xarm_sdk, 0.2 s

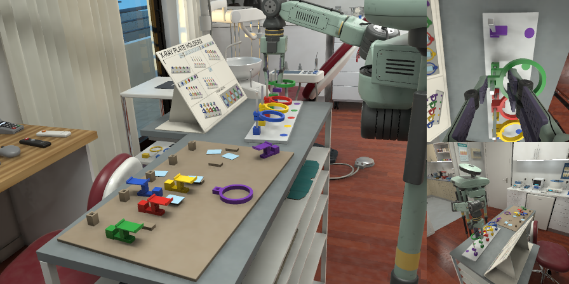R 744 -261 127, 4 1 -100, -89 -45 -4, 32. Base. Camera -137 894 468, 67 -64 -37, -71 -70 -7
arm.set_servo_cartesian([743.9, -261.4, 126.9, -178.0, -0.5, -63.2])
arm.set_gripper_position(227)
base.move(0.0, 0.0, 0.0)

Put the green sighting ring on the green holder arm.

arm.set_servo_cartesian([744.0, -260.8, 101.1, -177.9, -0.4, -63.2])
arm.set_gripper_position(178)
base.move(-0.2, -0.2, 0.0)
